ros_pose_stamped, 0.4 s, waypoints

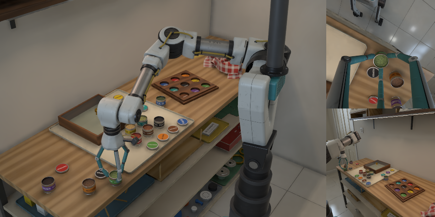R 462 270 35, 0 0 -100, 20 98 0, 43, tips 0 -26 199, 24 14 199, -25 15 199. Base. Camera -213 1184 1047, 39 -75 -54, -89 -46 0
pose: {position: {x: 0.4624, y: 0.2699, z: 0.0354}, orientation: {x: 0.098, y: 0.995, z: 0.001, w: 0.002}}
gripper: {position: 0.0429}
thumb: {thumb_x: 0.0000, thumb_y: -0.0262, thumb_z: 0.1992}
index: {index_x: 0.0243, index_y: 0.0140, index_z: 0.1993}
middle: {middle_x: -0.0249, middle_y: 0.0153, middle_z: 0.1993}
base: {forward: 0.0000, left: 0.0000, turn_left: 0.000}

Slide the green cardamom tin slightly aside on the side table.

pose: {position: {x: 0.4629, y: 0.2696, z: 0.0507}, orientation: {x: 0.094, y: 0.996, z: 0.000, w: 0.002}}
gripper: {position: 0.0489}
thumb: {thumb_x: 0.0000, thumb_y: -0.0296, thumb_z: 0.1988}
index: {index_x: 0.0275, index_y: 0.0158, index_z: 0.1990}
middle: {middle_x: -0.0277, middle_y: 0.0175, middle_z: 0.1993}
